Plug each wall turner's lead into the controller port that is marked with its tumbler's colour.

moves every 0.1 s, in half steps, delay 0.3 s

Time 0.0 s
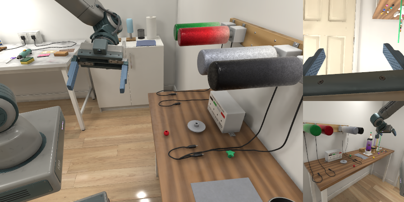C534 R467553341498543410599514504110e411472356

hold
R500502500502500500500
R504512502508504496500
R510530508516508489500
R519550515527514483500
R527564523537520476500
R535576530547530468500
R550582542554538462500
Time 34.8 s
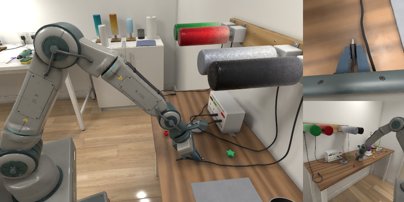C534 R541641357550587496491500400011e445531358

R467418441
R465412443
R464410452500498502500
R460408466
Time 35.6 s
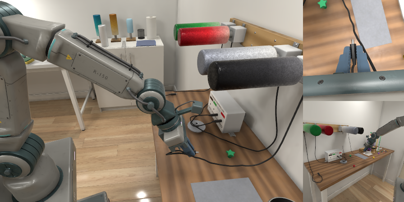C534 R526607340550587496493500400011e417518345

R479476603500492502500
R483488607500492502500
R487496609500494502500
R489500611500494500500
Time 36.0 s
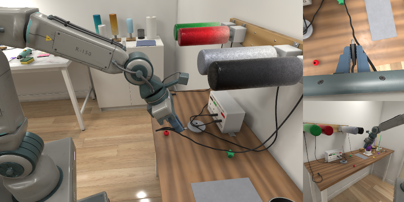C534 R520596357549587499498500400011e408516346

R497504608502492500500
R507510606502492502500
R519520603500494502500
R526526599500496500500
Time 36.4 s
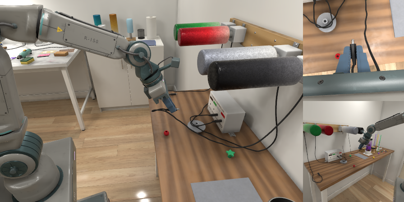C534 R518596380549587501503500400011e411516350

R536534590500496500500
R546538582
R555544574
R559548567
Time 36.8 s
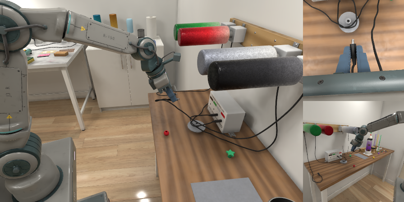C534 R524601401548588503507500400011e422520359

R565550559
R567552555
R566552553
R566552553
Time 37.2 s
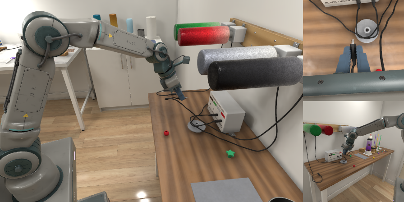C534 R537611415547588503507500400011e438529369

R566550551
R564548545
R559542531
R551534518502498498500
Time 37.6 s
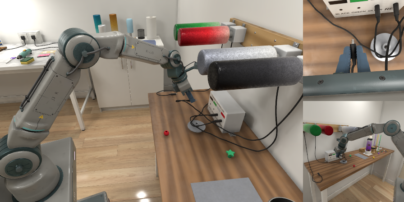C534 R551622426547588503507500400011e452543379

R544526508
R534518504
R520512503500500500500
hold
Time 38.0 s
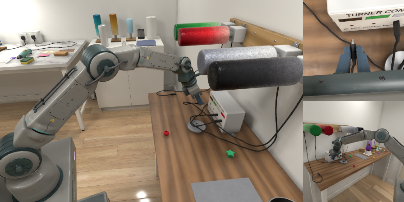C534 R562630430548588504508500400011e461555383

hold
hold
R508498500
R516496499
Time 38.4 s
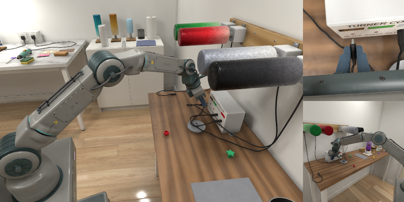C534 R565631430548588504507500400011e463558384

R520498499
R516498501
R516498501
R518500501
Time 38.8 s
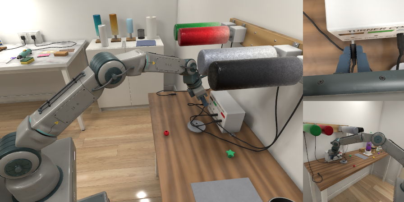C534 R567631430548588504507500400011e465560384

R522500503
R526500503
hold
R518500501
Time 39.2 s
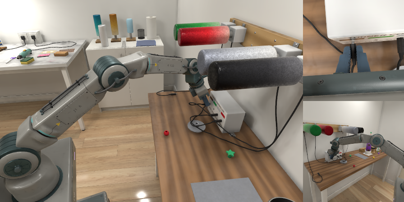C534 R569631430546589503507500400011e467564385

hold
hold
R512500499
R508500500
R502498500
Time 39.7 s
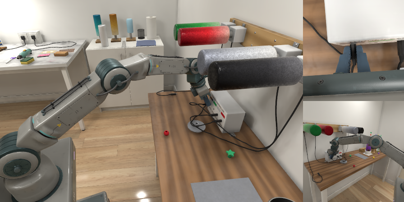C534 R569631430545589503507500400011e468565385

R498498498
R498498500
hold
R498498498
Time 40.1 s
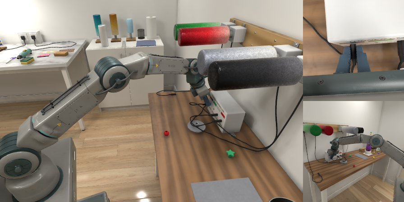C534 R569631430547588504507500400011e466563384

hold
hold
R498498498498500500515
hold
R498500500500500500500
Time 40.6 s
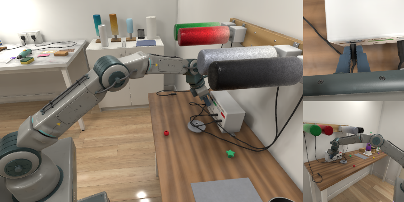C534 R569631430548588504508501400011e466563384

hold
R496498498
R480490497
R460480496
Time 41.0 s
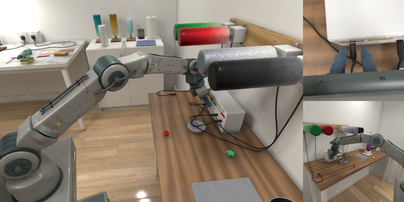C534 R569631430548588504508500400026e466562384

R442472495
R432470499500500500503
R429480521
R430492547e463474516
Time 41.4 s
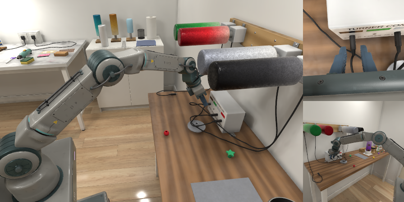C534 R562628430548588504508500400026e460554383

R437508571
R444514583500502500504
R446520587500502498500
R448518586
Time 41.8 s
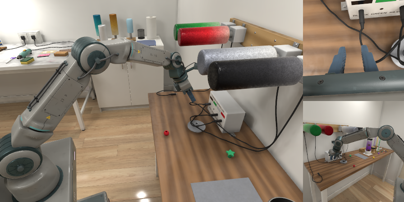C534 R548625439548588504508500400029e452547386

R450516582
R452516580
R455516576500500498500
R457514572
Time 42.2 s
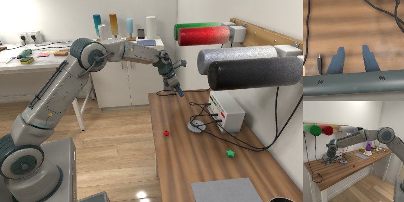C534 R537629457549587503507500400033e447551397

R465514558
R474510543
R487504523
hold
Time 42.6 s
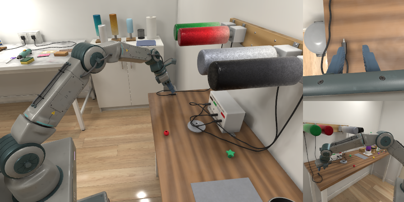C534 R528632472550587503507500400033e443557406

hold
hold
hold
hold
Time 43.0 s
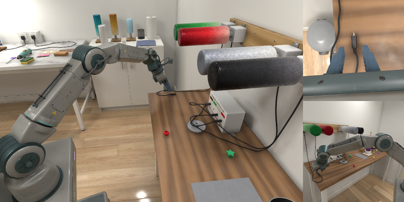C534 R527633475550587503507500400033e443559408

hold
R502500498
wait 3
R508516500500502500497
R516530501500504500494
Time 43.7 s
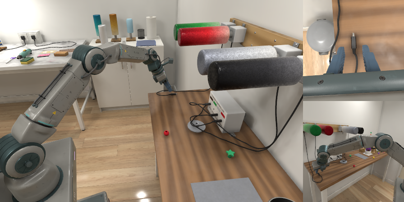C534 R527633475550587503507500400033e443559408

R522538501500504500500
R520530501
R514524499
R510518502
hold
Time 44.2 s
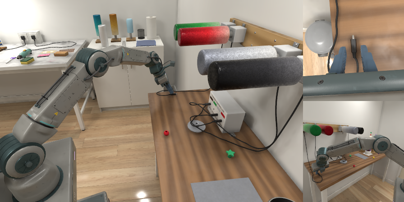C534 R530639475550587502505500400027e446564410

R502502500
hold
R500500500500500500473
hold
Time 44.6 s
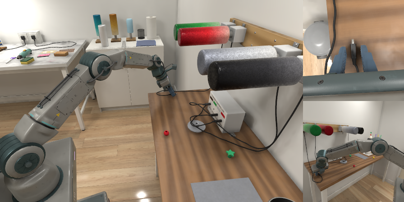C534 R532642475550587502505500400027e447566410

hold
hold
hold
hold
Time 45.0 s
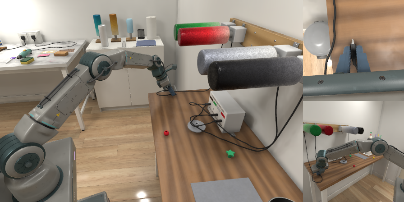C534 R532642475550587502505500400011e447566410

R509492480
R518482459
R527470439
R531464429
R535462424
R535462422
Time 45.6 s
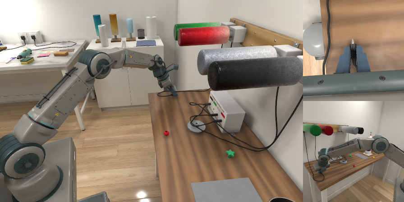C534 R535639468550587502505500400011e447561406

R535464422
R535464422
R541464424
R547464424e522478447
